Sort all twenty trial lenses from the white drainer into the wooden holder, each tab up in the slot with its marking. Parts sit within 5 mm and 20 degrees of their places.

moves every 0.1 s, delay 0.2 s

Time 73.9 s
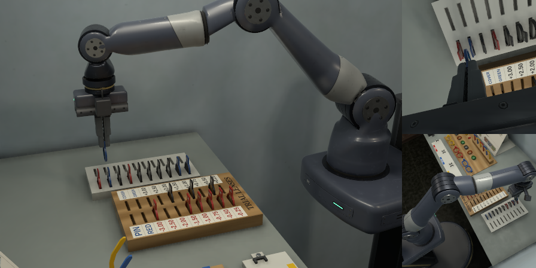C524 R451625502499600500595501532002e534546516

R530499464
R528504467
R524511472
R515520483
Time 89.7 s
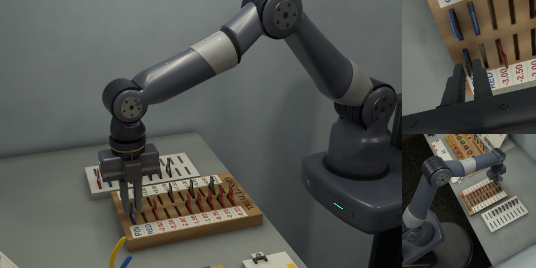C524 R468639465499600500595501532013e538547499

R510493535
R512497544
R514499546
R515500548
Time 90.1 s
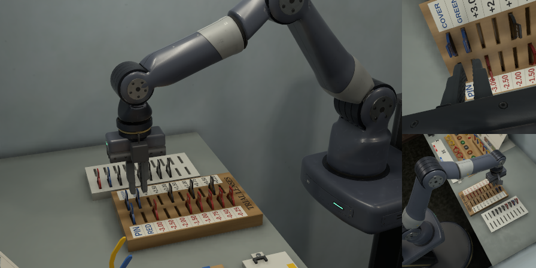C524 R472635478499600500595501532013e543540507

R514500548
R514500548500500500500
R515500548
R515500549
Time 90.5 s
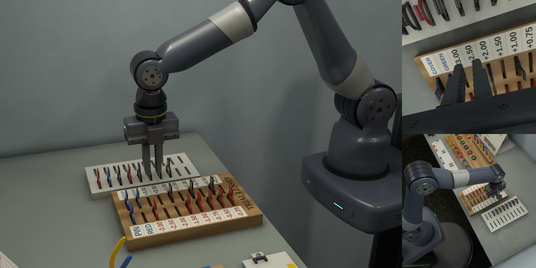C524 R478636499499600500595501532013e548533517

R512502541
R509505529
R505506516
R502503506
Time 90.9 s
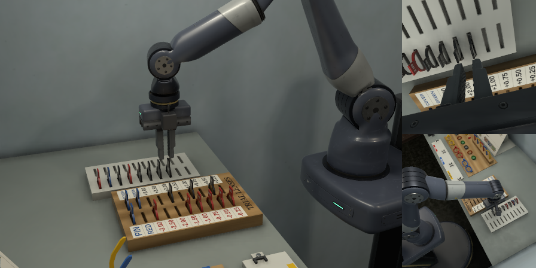C524 R483637516499600500595501532013e552530524

hold
R501499500
hold
R501504500
R500511500
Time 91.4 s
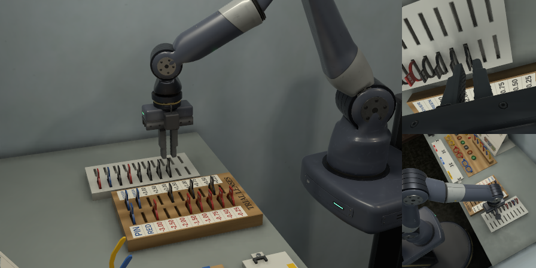C524 R483638518499600500595501532013e552530525

R500513499
R500509500
R501504500
hold
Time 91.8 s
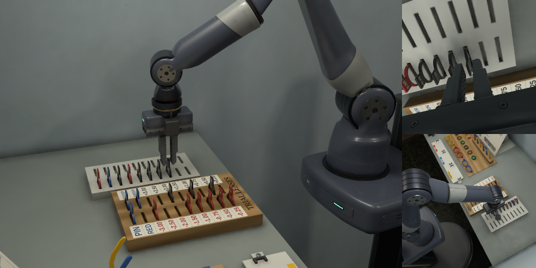C524 R483642517499600500595501532013e549532524

R500500500
R500500500500500500487
hold
hold
R501499501
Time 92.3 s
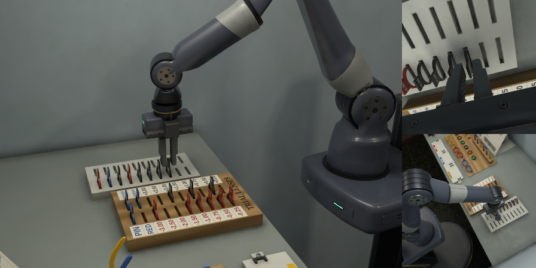C524 R483643517499600500595501532008e549532524

hold
hold
R500498500
R500489500
